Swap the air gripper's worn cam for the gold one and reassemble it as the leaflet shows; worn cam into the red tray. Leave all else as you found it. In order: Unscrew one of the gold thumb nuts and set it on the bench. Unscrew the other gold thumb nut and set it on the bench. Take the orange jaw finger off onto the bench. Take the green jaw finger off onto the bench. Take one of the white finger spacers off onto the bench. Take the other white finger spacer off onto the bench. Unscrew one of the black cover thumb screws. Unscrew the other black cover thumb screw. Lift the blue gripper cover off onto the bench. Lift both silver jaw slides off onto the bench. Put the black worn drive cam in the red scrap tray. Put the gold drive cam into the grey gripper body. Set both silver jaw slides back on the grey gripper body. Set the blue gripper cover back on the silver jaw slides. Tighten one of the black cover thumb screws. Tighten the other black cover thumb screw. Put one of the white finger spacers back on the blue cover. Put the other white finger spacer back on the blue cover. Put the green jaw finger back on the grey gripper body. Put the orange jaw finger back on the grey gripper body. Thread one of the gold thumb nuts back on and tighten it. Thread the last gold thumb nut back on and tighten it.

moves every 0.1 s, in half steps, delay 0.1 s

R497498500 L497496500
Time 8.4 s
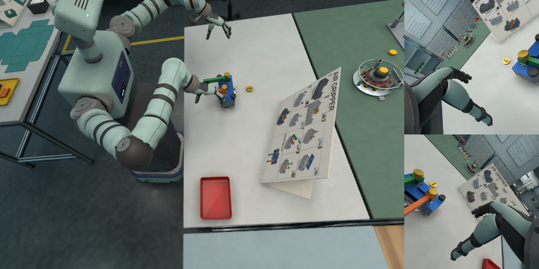C562 R486665368500600500600500495081t513490603i518589604m503590605e439619298 L498663458500600500400500505081t513510603i518411604m503410605e436644519

R497492500 L497492500e498494501
R496480498e494478502 L496480498e494470502
R494466499e488458504 L494464499e490450500
R494454499500500497500e485448506 L494452499500500497500e489442498
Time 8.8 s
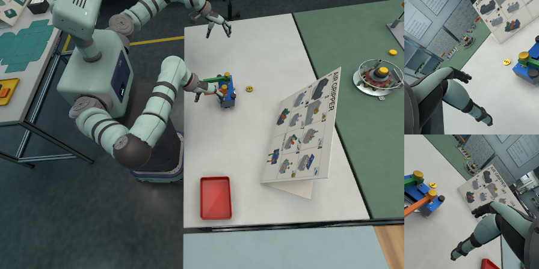C562 R486662368500600500600500495081t513490603i518589604m503590605e438616298 L498660458500600500400500505081t513510603i518411604m503410605e435640519

R494448499e486448505 L494448499e490444497
R497452500e489452505 L497452500e494450495
R499456498e490452507 L499456498e494450495
R500460497e492454506 L499460498e494452495
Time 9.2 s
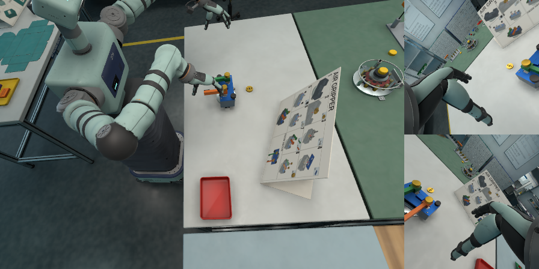C562 R485651368501600500600499495081t513490603i518589604m503590605e435604299 L497649458501600500400501505081t513510603i518411604m503410605e432627518

R499458498e490454507 L499456498e494452495
R497460500e493458507 L499460498e497458495
R497462500e495460506 L497462500e497462495
R499458498500500500500e495456506 L497460500500500500500e497458495
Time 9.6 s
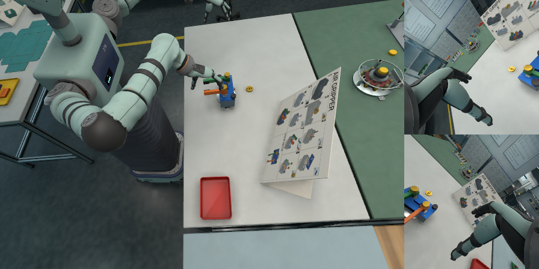C562 R485642368501600500600499495081t513490603i518589604m503590605e432594300 L497640458501600500400501505081t513510603i518411604m503410605e431616518

R499456498e493454507 L499456498e497454495
R499464498e495460506 L499462498e497458495
R500466500e496462505 L499466498e498462497
R500466500e496460505 L500466500e498460497
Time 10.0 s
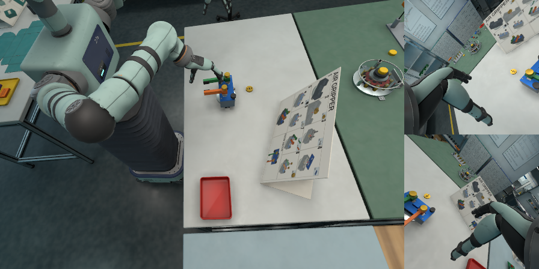C562 R485634368501600500600499495081t513490603i518589604m503590605e430584301 L497632458501600500400501505081t513510603i518411604m503410605e429606517

R499474498e498464504 L500474500e498464497
Re500478503 L499486498500500500500e500480497
hold
R497498500501500502500 L497500500
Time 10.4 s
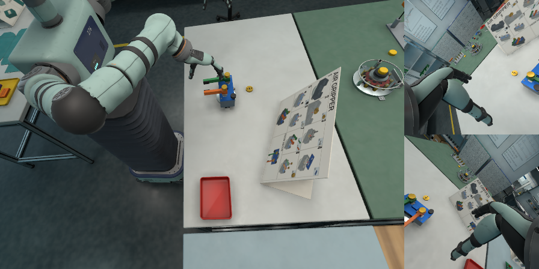C562 R485630368501600500600499495081t513490603i518589604m503590605e430576302 L498628458501600500400501505081t513510603i518411604m503410605e428599517

hold
R499494498 L497494500500500500500
hold
B503496501
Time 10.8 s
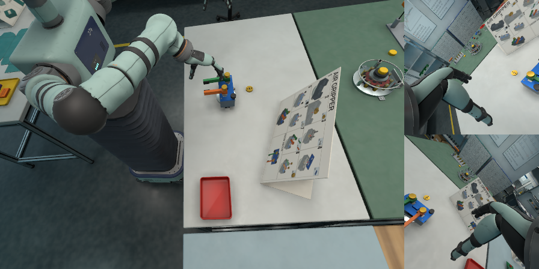C562 R486630368500600501600500495081t513490603i518589604m503590605e430576302 L498628458500600500400500505081t513510603i518411604m503410605e428599517

B510487504
B520477507
B528468510
B533460512
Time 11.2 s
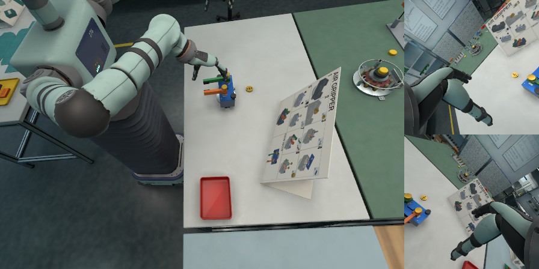C562 R490629364500600500600500497081t513490603i518589604m503590605e435576297 L501628454501600500400501503081t513510603i518411604m503410605e432599511

B537456514
B538455514
B535458513
B531464511
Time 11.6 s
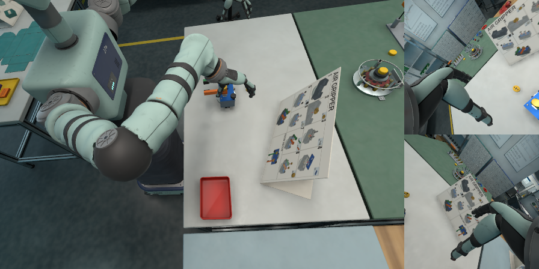C562 R510630346499600501600501501081t513490603i518589604m503590605e454576280 L517628437500600501400500499081t513510603i518411604m503410605e442599495

B524472509
B515481506
B507491503
hold
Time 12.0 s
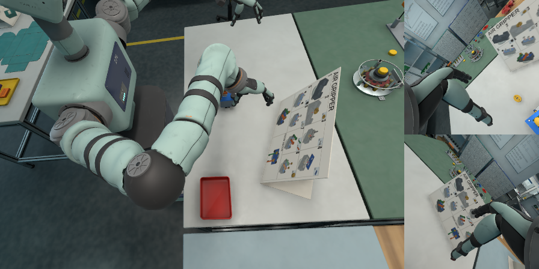C562 R520630339499600501600500503081t513490603i518589604m503590605e468576269 L524628429500600501400500496081t513510603i518411604m503410605e449599484

hold
hold
hold
R505500494500500500500
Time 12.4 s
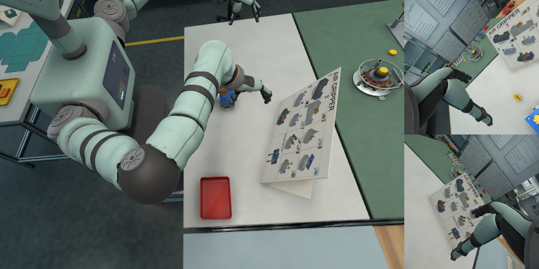C562 R518629341500600500600500503081t513490603i518589604m503590605e469576269 L523628431501600500400501496081t513510603i518411604m503410605e450599483

hold
hold
hold
hold
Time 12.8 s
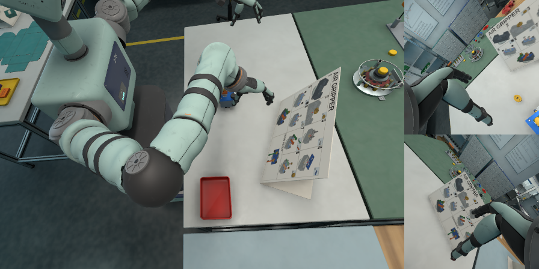C562 R520630339500600500600500503081t513490603i518589604m503590605e469576269 L524628430500600500400500496081t513510603i518411604m503410605e450599483

R488504486503498498500 L488496494500510500500t500498501i500502501m500502500
R484516467508494494500 L483498483500520500500t500493501i500507501m500508500
R475528444513488491500 L475496469500530500500t500489501i500511501m500512500
R468536427519486489500 L467494460500542500500t500487500i500512500m500512500
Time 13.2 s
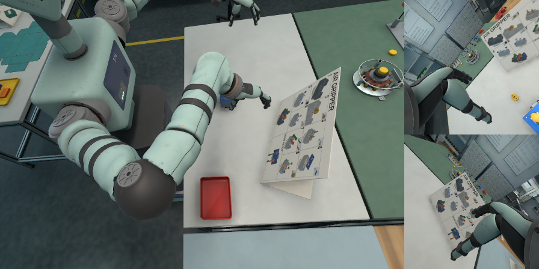C562 R517632336503600504600496507081t513490603i518589604m503590605e466578264 L521628428500600500400500507077t513506604i518417606m503416605e449599484

R464540418521484488500 L463496458500548500500t500488500i500511500m500512500
R460544416522482487500 L460500457500548500500t500488500i500511500m500512500
R460546416524480488500 L457510457500550500500t500493500i500510500m500511500
R462544419524478488500 L458524458498550501500t500494500i500504500m500505500
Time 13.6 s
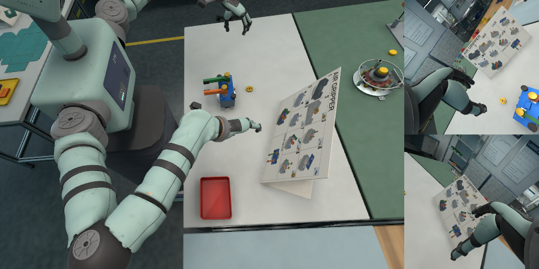C562 R509642318512597522597484518081t513490603i518589604m503590605e448587243 L513629419501600501409500542047t513491605i518431606m504431605e447601485

R462544419523478491500 L459550460498546501500t500496500i500504500m500503500
R464542422521480492500 L462566463500540500500t499500500i500501500m500501500
R475528447517486493500 L475554476500526500500t500490499i500509499m500505499
R485514472511492495500 L487536489498510501500t500499500i500501500m500501500
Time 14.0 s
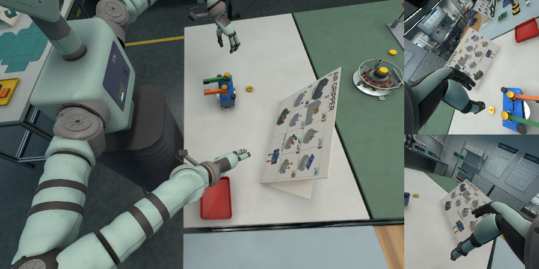C562 R502652301514591539592473529081t513490603i518589604m503590605e425589233 L505640410501600500428500569039t512487605i518436606m504436605e447609486

R491510484506494498500e498488504 L492530496498504501500t500499500
R492510486504494499500e505478507 L492528496500504500500t500503500
R492506481505494497500e503478508 L492526496500504500500t500501500
R488510479505494497500e501486504 L491526494500504500500
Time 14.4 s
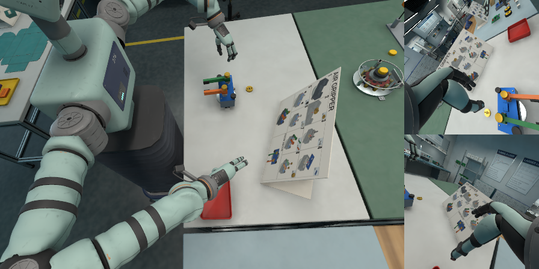C562 R500655296514588545590469532081t513490603i518589604m503590605e422586233 L503648408500600500431500573035t512485604i518437606m504437605e447614486

R486512480506494498500 L491534494500504500500
R485512476507494500500 L491556491
R488512476506494501500 L491570491
R492506489503496500500 L491556494
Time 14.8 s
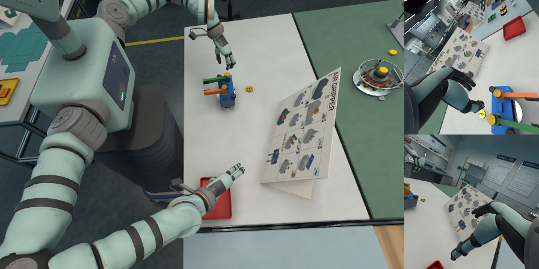C562 R497658291513585550587466535081t513490603i518589604m503590605e421585234 L502659407500600500433500574036t512485604i518437606m504437605e446620485

L493536497
L496516501
hold
hold
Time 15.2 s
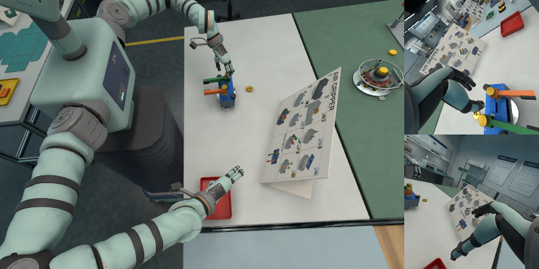C562 R497658290513585551587466535081t513490603i518589604m503590605e421585234 L501666406500600500433500574036t512485604i518437606m504437605e445626484

hold
hold
R497496500 L498496501
R496494501 L498494501
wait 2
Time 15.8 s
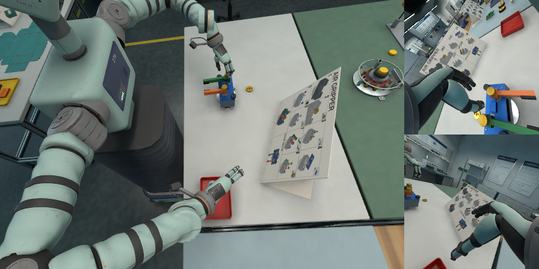C562 R497658290513585551587466535081t513490603i518589604m503590605e420585234 L501665406500600500433500574036t512485604i518437606m504437605e445626484

L497500500500516500500
L498504497500534500500e505512494
L498510494500550500500
L497516492500564500500
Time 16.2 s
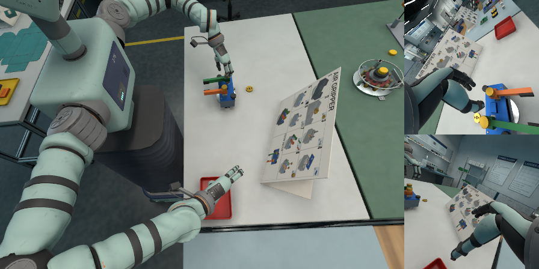C562 R497658290513585551587466535081t513490603i518589604m503590605e420585234 L501666406500600500443500582036t512485604i518437606m504437605e445627484

L497518490500574500500
L497518490500578500500
L497518490499578498500
L496516488499578498500
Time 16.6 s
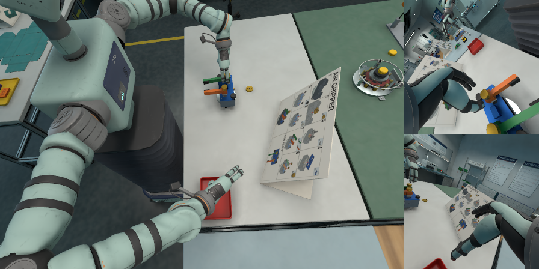C562 R497658290513585551587466535081t513490603i518589604m503590605e420585234 L501671403499600500494500600036t512485604i518437606m504437605e451630478

L497516490502574499500
L499514491502568499500
L497512492500552500500
L498506497500532500500
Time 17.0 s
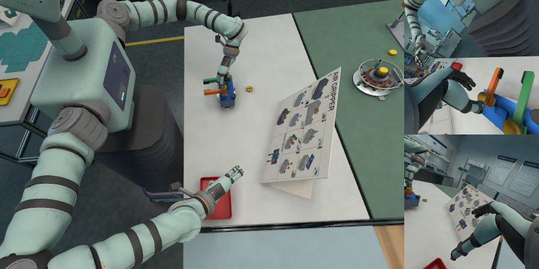C562 R497658290513585551587466535081t513490603i518589604m503590605e420585234 L501675401500600500549500587036t512485604i518437606m504437605e460632467

L497500500502516499500
hold
hold
L497498502
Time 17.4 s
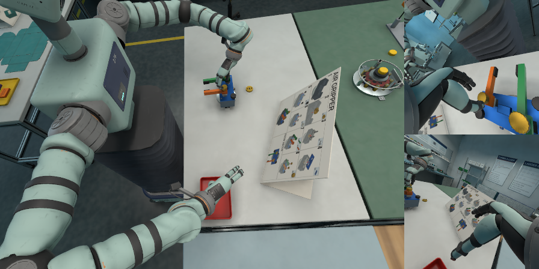C562 R497658290513585551587466535081t513490603i518589604m503590605e420585234 L501676400500600500562500579036t512485604i518437606m504437605e463632464

R498496501
hold
L498506501
L498520501
L500528503
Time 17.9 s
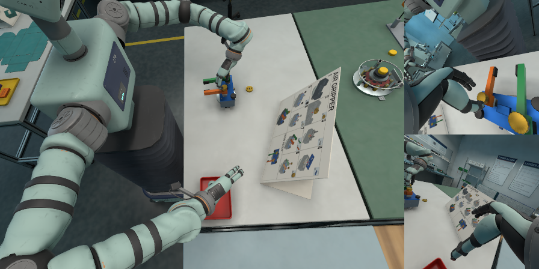C562 R497658290513585551587466535081t513490603i518589604m503590605e420585234 L501677400500600500562500579036t512485604i518437606m504437605e463632464

L501528502
L500520500
L498508501
hold
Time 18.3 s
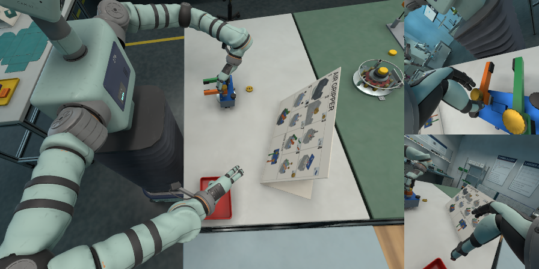C562 R497658290513585551587466535081t513490603i518589604m503590605e420585234 L501683400500600500562500579036t512485604i518437606m504437605e462636462

hold
Lt500497500i500503500m500503500
Lt500492500i500509500m500508500
Lt500496500i500505500m500504500
Lt501490498i500506498m500503499
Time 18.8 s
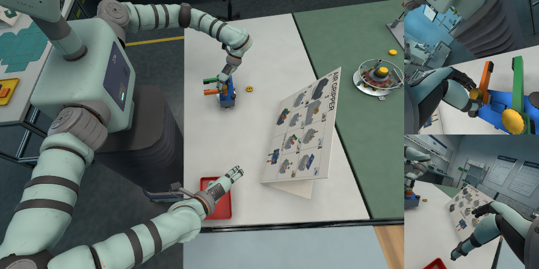C562 R497658290513585551587466535081t513490603i518589604m503590605e420585234 L501683400500600500562500579026t513480604i518442606m504441605e462636462

Lt502479494i499513496m500507498
Lt503469487i499520492m500511496
L498496501500498500500t504470486i499522491m500510496
L498496501500484500500t504470486i500523491
